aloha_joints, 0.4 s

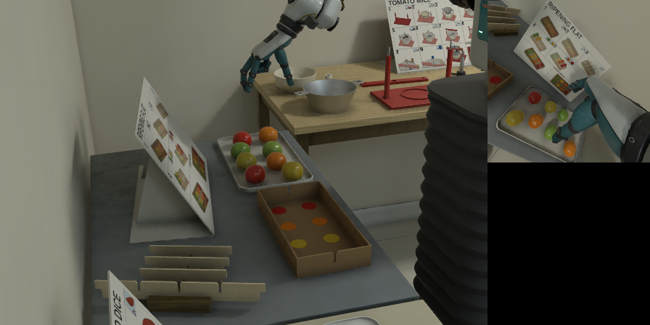R joints -32 119 123 40 -28 84, 469 -344 248, 0 0 -100, 100 0 0, 96, tips 15 -12 123, 23 106 124, 6 106 125, -10 39 69, -22 39 61. Torso joints 420. Base. Camera 925 1158 749, -22 -88 -42, -96 26 -5
[-0.564, 2.076, 2.144, 0.694, -0.497, 1.472, 1.00, 0.015, -0.012, 0.123, 0.023, 0.106, 0.124, 0.006, 0.106, 0.125, -0.010, 0.039, 0.069, -0.022, 0.039, 0.061, 0.420, 0.000, 0.000, 0.000]

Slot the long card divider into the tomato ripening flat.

[-0.565, 2.077, 2.142, 0.694, -0.496, 1.472, 1.00, 0.015, -0.012, 0.123, 0.023, 0.106, 0.124, 0.006, 0.106, 0.125, -0.010, 0.039, 0.068, -0.021, 0.039, 0.060, 0.420, 0.001, -0.004, 0.078]
